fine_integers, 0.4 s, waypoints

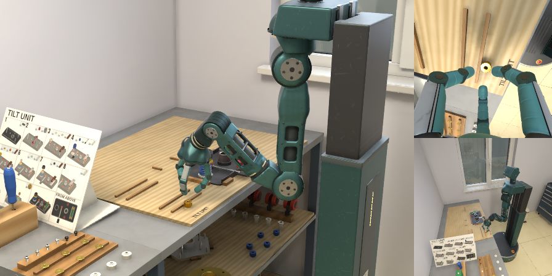R 360 82 857, 17 4 -98, -93 33 -15, 37, tips 0 -26 152, 23 13 153, -23 13 152. Base. Camera -611 1579 1629, 49 -81 -33, -86 -52 0
36034,8199,85716,-17202,24251,-944,3668,0,-2642,15237,2324,1342,15258,-2310,1333,15200,0,0,0

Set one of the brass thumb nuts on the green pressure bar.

36060,8248,81134,-17187,24256,-812,3667,0,-2653,15243,2305,1342,15204,-2332,1358,15211,7,0,4
